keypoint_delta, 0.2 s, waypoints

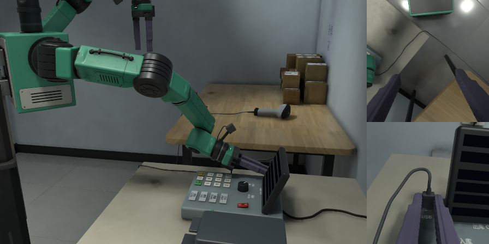R 246 448 919, 91 35 -22, -23 0 -97, 16. L -137 91 1152, 0 100 0, -53 0 85, 80. Camera 513, -1 30 95, 100 2 0

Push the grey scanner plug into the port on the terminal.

R500501500496503484504503515 L500500499501500500501500500
